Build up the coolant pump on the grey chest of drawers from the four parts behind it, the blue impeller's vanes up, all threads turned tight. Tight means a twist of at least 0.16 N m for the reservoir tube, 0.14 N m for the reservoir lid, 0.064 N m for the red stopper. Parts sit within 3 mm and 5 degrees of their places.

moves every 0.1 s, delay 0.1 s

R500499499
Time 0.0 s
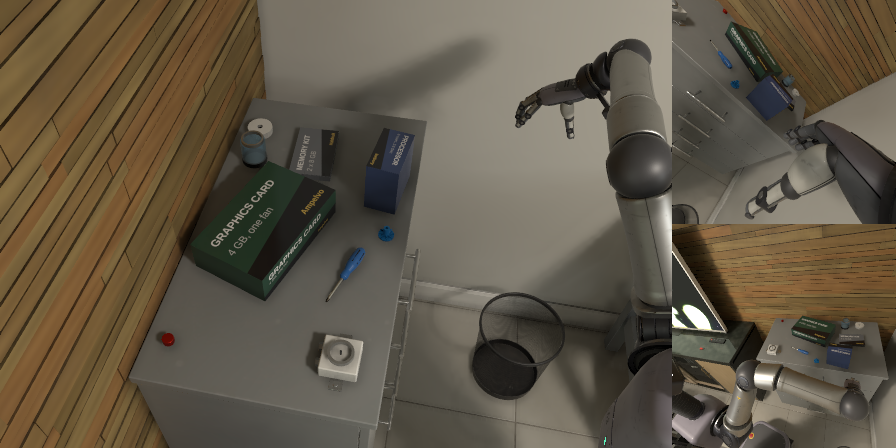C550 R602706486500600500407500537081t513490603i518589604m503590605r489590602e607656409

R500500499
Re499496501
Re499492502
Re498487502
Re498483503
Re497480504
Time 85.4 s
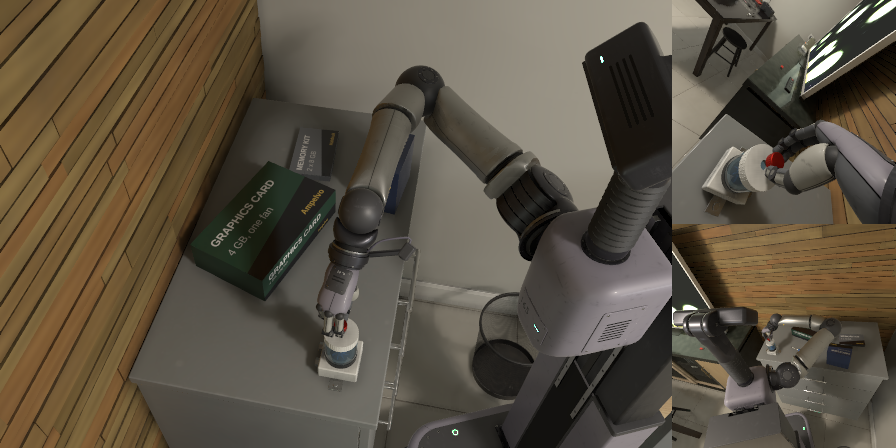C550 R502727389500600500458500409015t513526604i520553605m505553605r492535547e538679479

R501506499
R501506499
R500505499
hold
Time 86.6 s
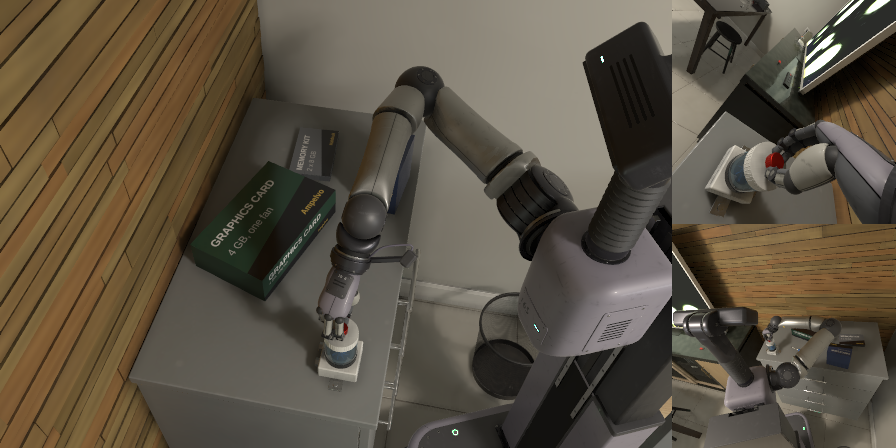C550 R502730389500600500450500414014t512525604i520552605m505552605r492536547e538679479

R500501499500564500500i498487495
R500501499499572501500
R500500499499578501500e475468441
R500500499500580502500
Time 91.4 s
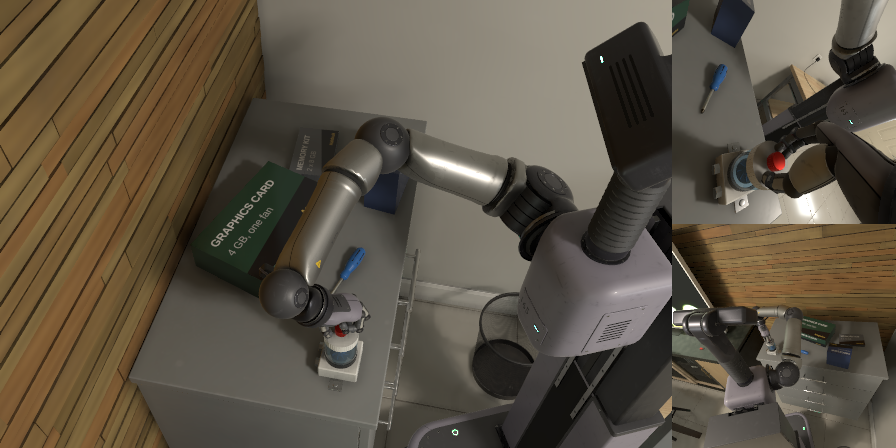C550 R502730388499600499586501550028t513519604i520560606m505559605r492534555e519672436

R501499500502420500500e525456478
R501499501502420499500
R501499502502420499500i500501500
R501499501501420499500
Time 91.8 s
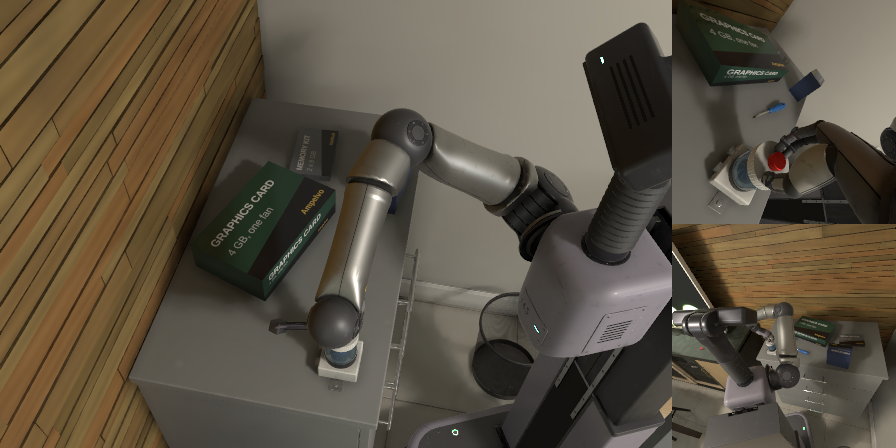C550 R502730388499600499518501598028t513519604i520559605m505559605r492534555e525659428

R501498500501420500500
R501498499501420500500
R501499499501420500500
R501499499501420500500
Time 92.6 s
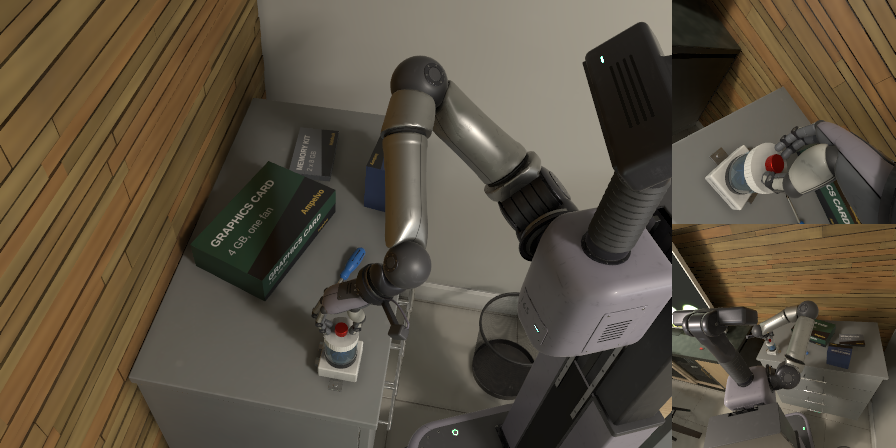C550 R502730389501600500400501503028t513519604i520560605m505559605r492534555e534657458

R500499499500431502500
R499499499499438502500
R499498498499445502500t500502500i500499500m500498500e505526522
R499498498499458502500t500510500i500491500m500491500
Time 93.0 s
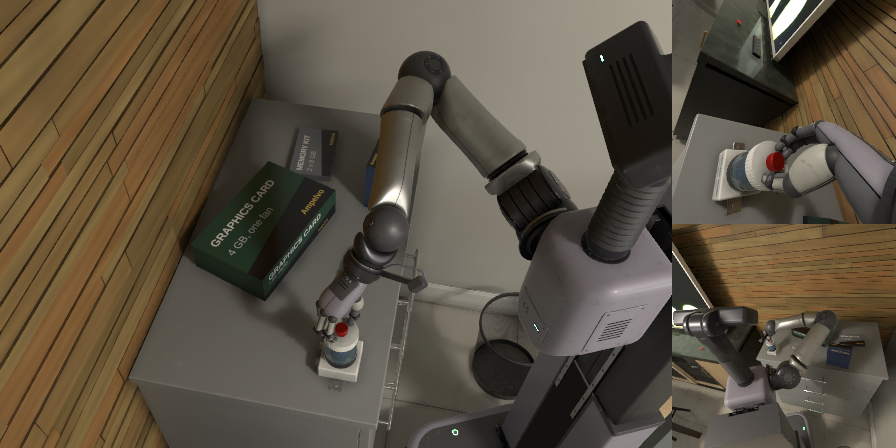C550 R503731389501600501426501432028t513519604i520560605m505559605r492534555e539668475

R499498499499471502500t500505499i500499500m500499500
R500499499499483501500t500501500i500500501m500499500
Rt500499500i500496500m500496500
R500500499500496500500i500495500m500496500
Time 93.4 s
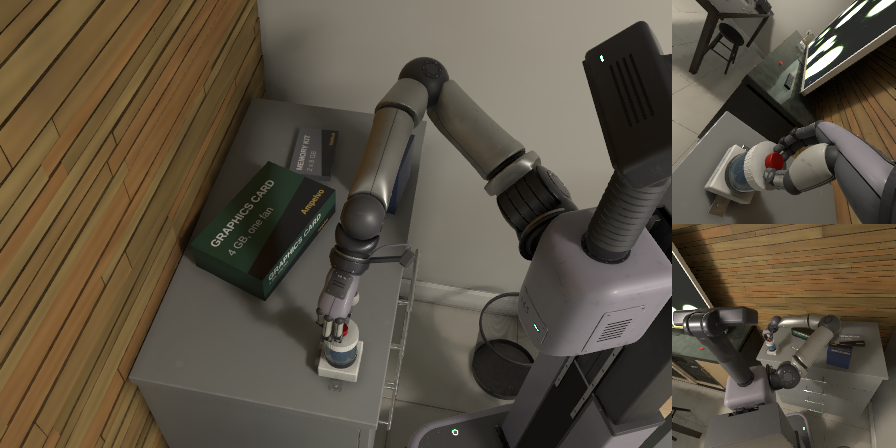C550 R502730389500600499456499410021t513523604i520557605m505556605r492534555e539673478

R501500499i500494500m500496500
R501500499t500509498i499497499m500498499
Rt501519494i499493497m500494497r500500497
Rt502526490i498489495m500491495
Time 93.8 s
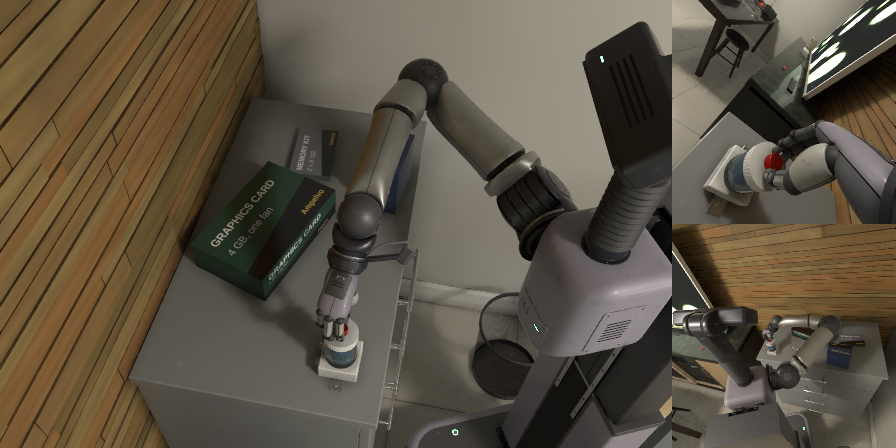C550 R502730388500600499460499409017t513523605i520553606m505551605r492534555e539674478

Rt502522492i498490496m500492496
Rt502516495i499491497m500493497r500500498
R501499499501509500500r500500498
R501499499501521500500r500500498
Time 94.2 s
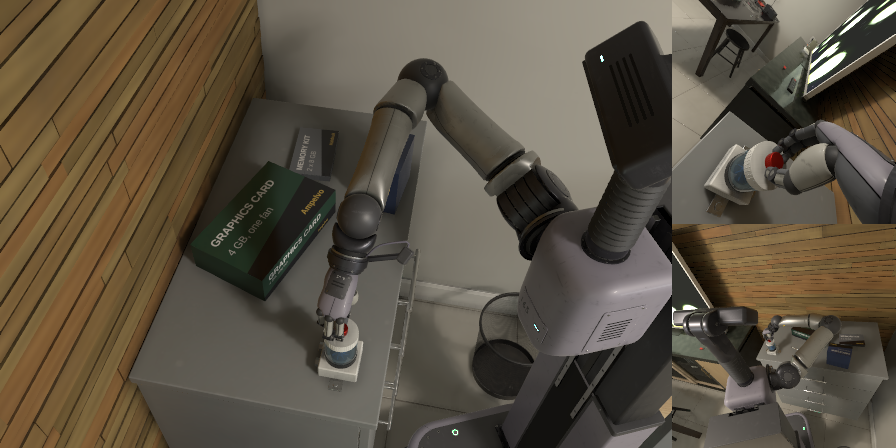C550 R502730389500600499460499409014t513525604i520553605m505551604r492534552e539674478

R501499499501536500500r500500498
R501500499500547500500
R501500499499556500500t502517494r500500498
R501500498499565501500t503520493i498490497m499492496r500501498
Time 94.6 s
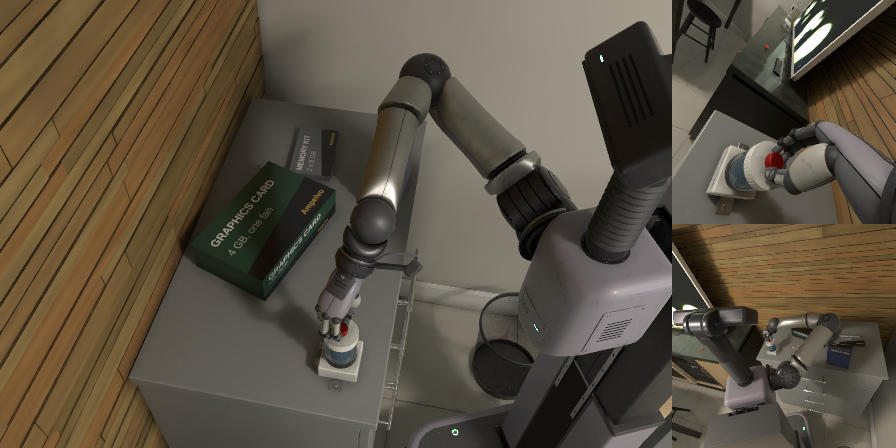C550 R502730389500600501434501425014t512525604i521552605m505551604r492534550e539669476

R501499498499572501500t504522492i497489496m499490496e484467447
R500499498499576502500t504524491i497488496m499489495
R500499498500578502500r500501499
R500499498500579502500m500490496
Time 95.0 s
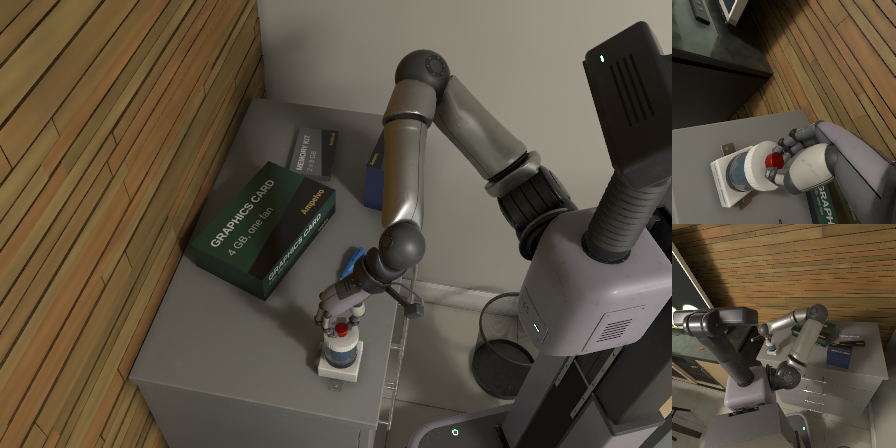C550 R503730389501600500401501487014t512525604i520552605m504551604r492535548e535659462

R500499498501579501500m501491496
R500499498501579501500
R500500498501579501500
R500500498501579501500
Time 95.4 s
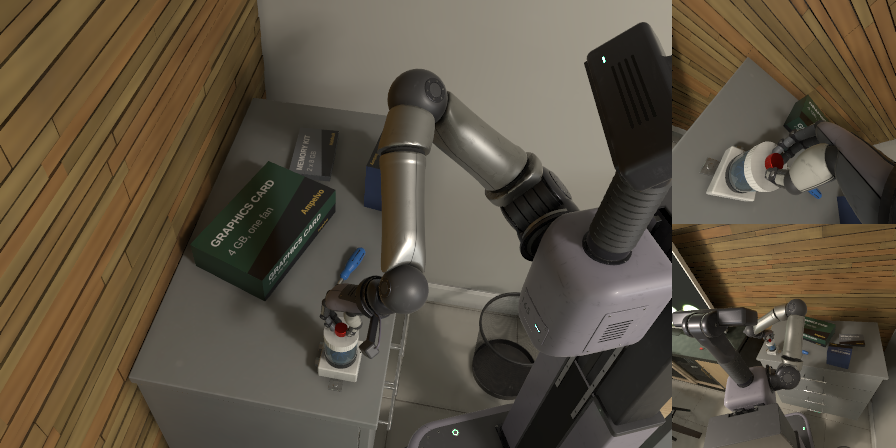C550 R503730389500600499424501566014t511525604i519552605m505551605r492536547e530654441

R500500498500578500500
R500500498500578500500
R499500498500578500500t507524490
R499500498500579500500
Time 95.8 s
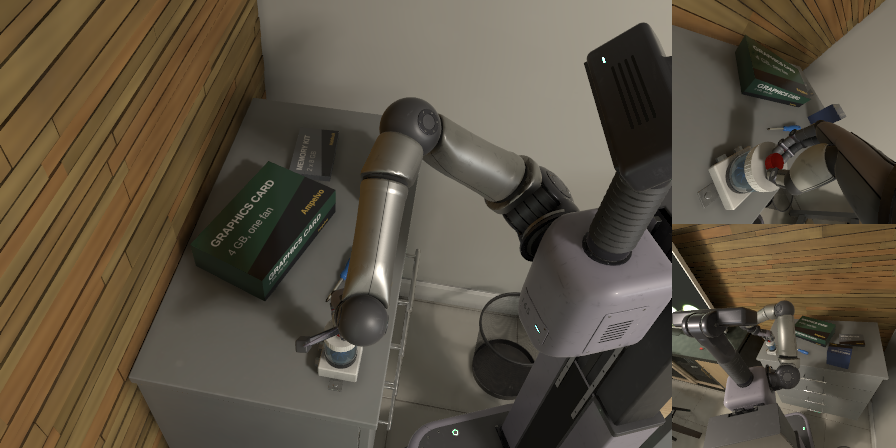C550 R503730389499600500498500600014t511525604i519552605m505551605r492536547e527657429

R499500499500579499500
R498500499499579499500
R498500500499579499500
R499500500499579500500e492517543
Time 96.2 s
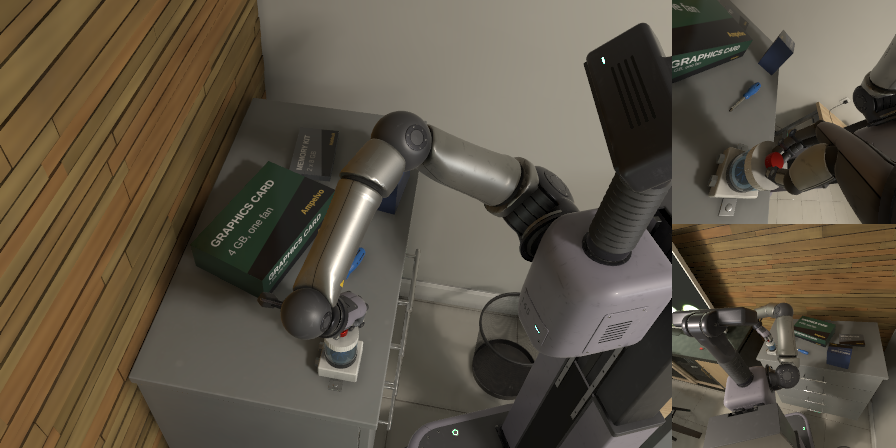C550 R503730388499600500573500568014t513526604i520553605m505552605r492536547e524662428

R499500500499579500500t505523491i498487495m499489495e492528561
R499500500499579499500e496535572
R499500501499580499500
R499500501499580499500e518513567
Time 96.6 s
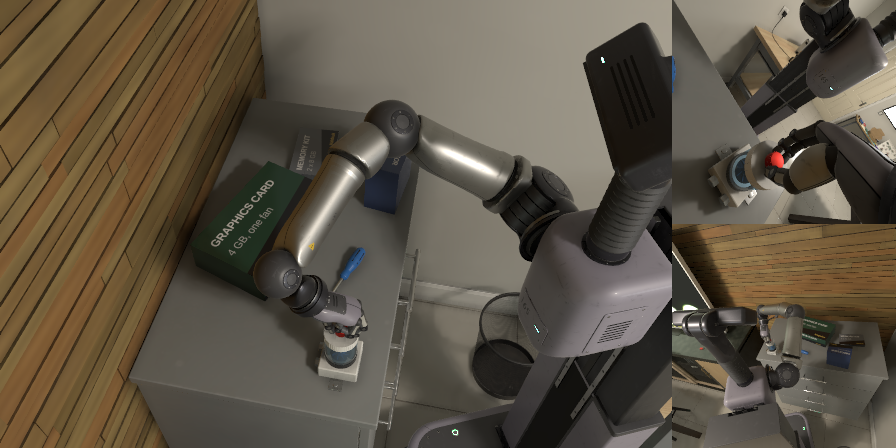C550 R503731388498600501600502491014t514526604i520553605m504551604r492536547e522668444

R499500500499580500500
R500500500498579500500
R500500500498579500500
R500500500497579500500
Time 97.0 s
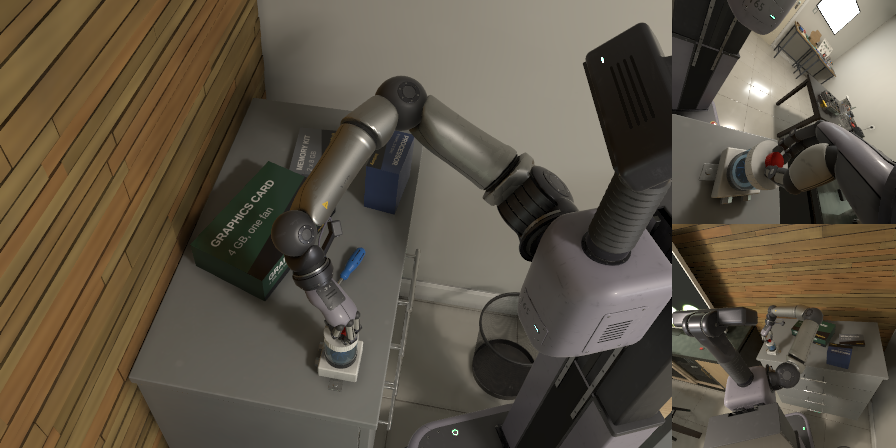C550 R502731388499600502559502419014t514526604i520553605m504551605r492536547e529670463

R501500499497576500500e543448506
R501500498497570500500
R501500499497561500500
R501500499498550500500
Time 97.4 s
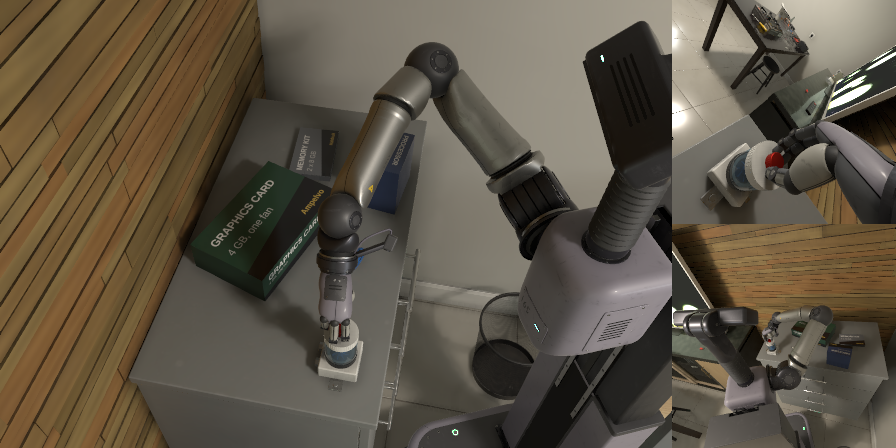C550 R502731389500600502482501402014t511525604i520552605m504551604r492536547e541657467

R500499500499539501500
R499499500499525501500
Rt512524491i498490497
hold
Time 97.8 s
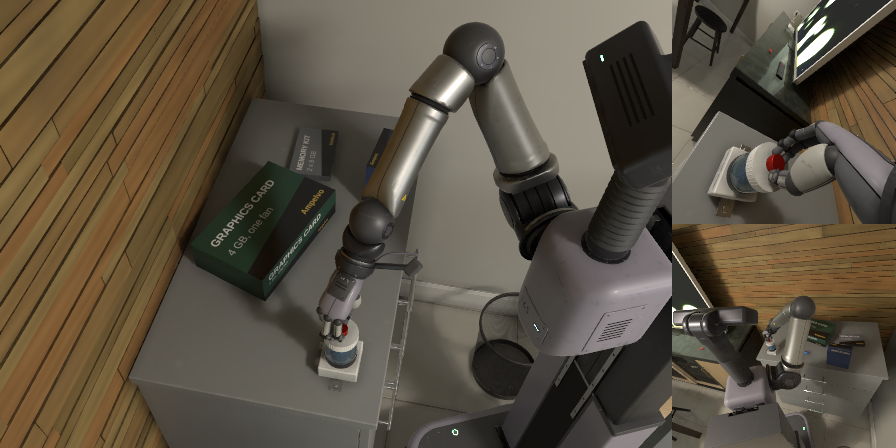C550 R503731388500600500440500420013t507526604i520551604m504551605r492536547e552638450

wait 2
Rt513524491i498489496
Rt509516495i499492497m501493497
R500499499t502504499i500498499m500498499
R500496499501500500500t499499500i499501500m500501500
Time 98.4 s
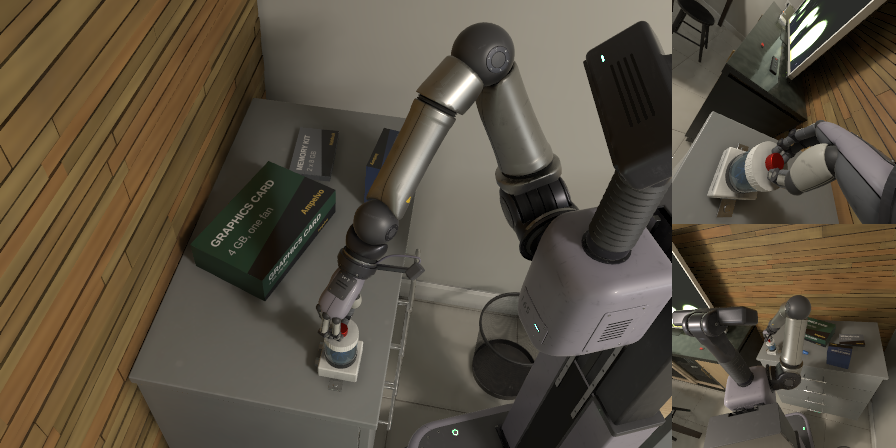C550 R502731389500600499436499423013t509526604i521552605m505551605r492536547e554637447

R500487499501498500500t500498500i499502500m499503500
R501475499500493500500t500497500i499503500m499504500
R501460499500483500500t501496500i500504500m500505500
R501449499500471500500t502489500i500512500m500512500r500499504
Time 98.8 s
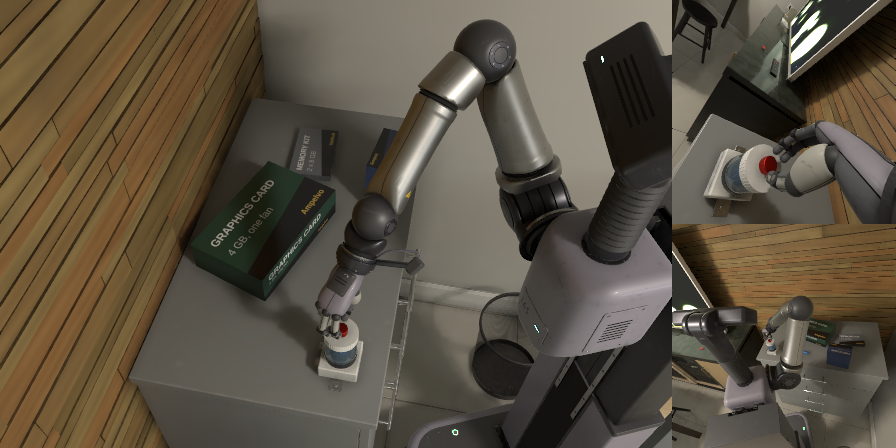C550 R502726388500600500439500421020t508522604i520555605m504555605r492536547e555637450

R500443499500458500500t503482500i500519500m501520500e478550562
R500446501500453500500t503483500i500517500m501517500r500500505e467558550
R499457502500459500500i500511500r500499505e468550532
R499469503500470500500t502495500m501504500e475536517
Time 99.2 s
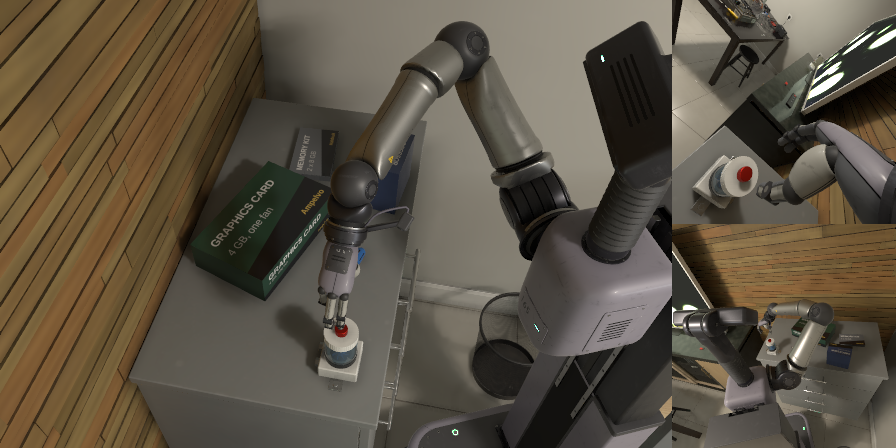C550 R503710388500600500477500403057t511505604i520574605m505574605r492535552e550649467

R500481502500481500500
R501488501500489500500r500500501
hold
hold
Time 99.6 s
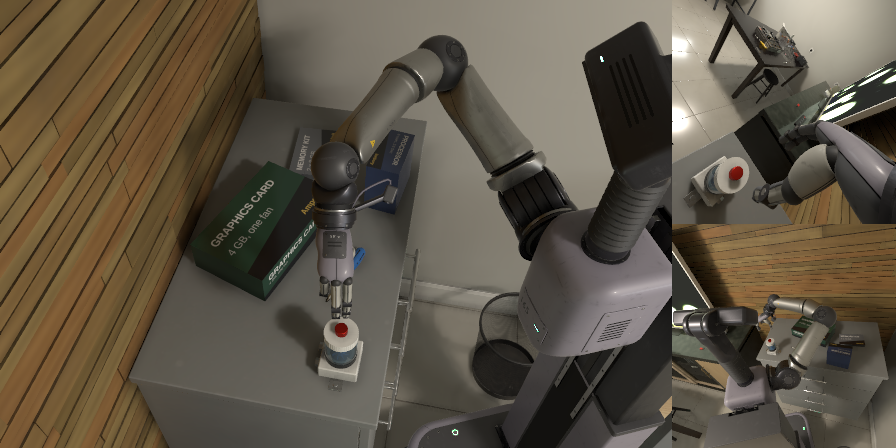C550 R502703389500600500499500400062t513502604i520576605m505576605r492534555e544658472

hold
hold
hold
hold
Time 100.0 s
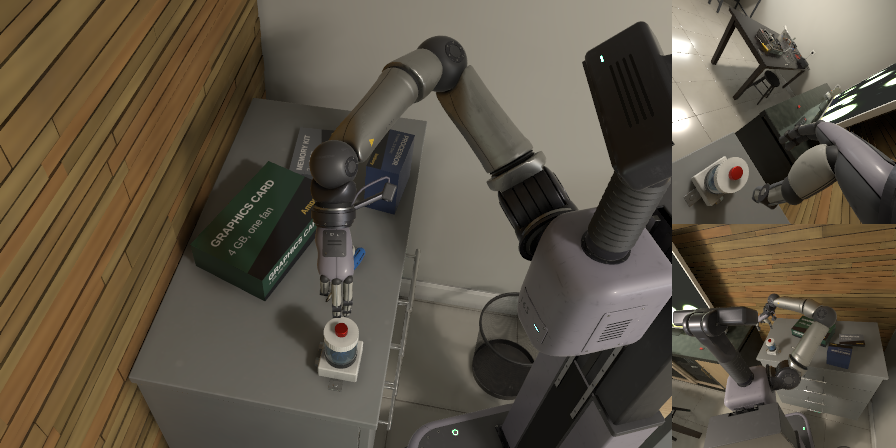C550 R502703389500600500500500400062t513502604i520576605m505576605r492534555e543658472

hold
hold
hold
hold
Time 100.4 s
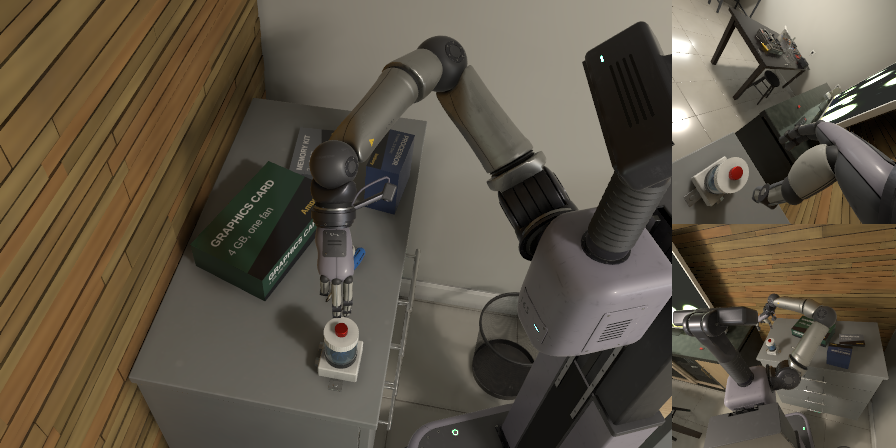C550 R502703389500600500500500400062t513502604i520576605m505576605r492534555e543658472

done
